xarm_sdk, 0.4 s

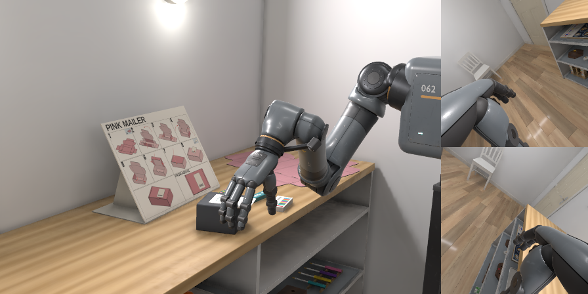R 595 -221 1002, 0 -1 -100, 100 0 0, 96, tips 17 -13 122, 29 106 123, 6 106 125, -18 107 121. L 598 223 1005, 0 0 -100, -100 0 0, 96, tips 17 13 122, 29 -106 123, 6 -107 125, -18 -107 121. Base. Camera 1487 491 1406, -72 -66 -22, -68 73 2
right.set_servo_cartesian([595.4, -220.5, 1002.0, 179.9, 0.6, 90.2])
right.set_gripper_position(850)
right.move_thumb(17.1, -12.7, 121.9)
right.move_index(29.0, 105.7, 123.3)
right.move_middle(5.6, 106.5, 124.9)
right.move_ring(-18.0, 106.9, 121.3)
left.set_servo_cartesian([597.9, 223.1, 1005.5, 179.9, 0.2, -90.0])
left.set_gripper_position(850)
left.move_thumb(16.9, 12.7, 121.9)
left.move_index(29.1, -106.0, 123.5)
left.move_middle(5.6, -107.0, 124.6)
left.move_ring(-18.0, -107.0, 121.0)
base.move(0.0, 0.0, 0.0)

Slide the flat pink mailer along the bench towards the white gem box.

right.set_servo_cartesian([594.4, -220.3, 1002.7, 179.8, 0.6, 90.2])
right.move_thumb(17.2, -12.8, 121.8)
right.move_index(28.8, 105.9, 123.2)
right.move_middle(5.6, 106.4, 124.8)
right.move_ring(-18.3, 106.9, 121.3)
left.set_servo_cartesian([596.8, 223.6, 1006.4, 180.0, 0.2, -90.0])
left.move_thumb(16.8, 12.6, 122.0)
left.move_index(29.1, -105.9, 123.5)
left.move_middle(5.6, -106.9, 124.6)
base.move(-112.7, -0.1, 0.1)
